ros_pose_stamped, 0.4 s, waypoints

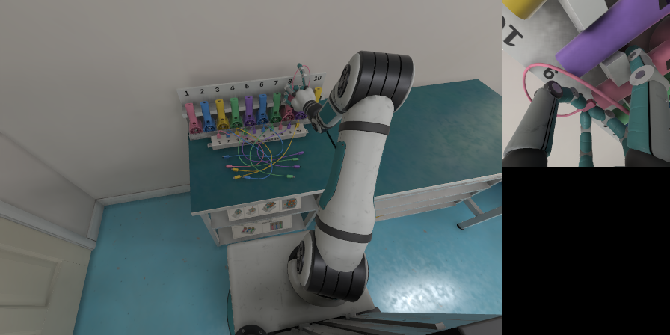R 780 -138 193, 98 21 -7, -21 98 0, 10, tips 0 -13 132, 90 -29 144, 6 11 132, -8 10 132, -88 -28 145. Base. Head -10 56. Camera 13 173 756, 55 -10 -83, -17 -99 0
pose: {position: {x: 0.7798, y: -0.1378, z: 0.1926}, orientation: {x: -0.077, y: 0.728, z: 0.073, w: 0.678}}
gripper: {position: 0.0097}
thumb: {thumb_x: 0.0000, thumb_y: -0.0131, thumb_z: 0.1317}
index: {index_x: 0.0903, index_y: -0.0286, index_z: 0.1443}
middle: {middle_x: 0.0064, middle_y: 0.0107, middle_z: 0.1322}
ring: {ring_x: -0.0079, ring_y: 0.0103, ring_z: 0.1320}
little: {little_x: -0.0884, little_y: -0.0284, little_z: 0.1452}
base: {forward: 0.0000, left: 0.0000, turn_left: 0.000}
head: {pan: -0.172, tilt: 0.973}

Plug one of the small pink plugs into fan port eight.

pose: {position: {x: 0.7781, y: -0.1359, z: 0.1897}, orientation: {x: -0.079, y: 0.727, z: 0.073, w: 0.678}}
gripper: {position: 0.0000}
thumb: {thumb_x: -0.0010, thumb_y: -0.0017, thumb_z: 0.1237}
index: {index_x: 0.0890, index_y: -0.0287, index_z: 0.1452}
middle: {middle_x: 0.0025, middle_y: -0.0014, middle_z: 0.1222}
ring: {ring_x: -0.0029, ring_y: -0.0007, ring_z: 0.1230}
little: {little_x: -0.0892, little_y: -0.0287, little_z: 0.1446}
base: {forward: 0.0001, left: -0.0006, turn_left: 0.000}
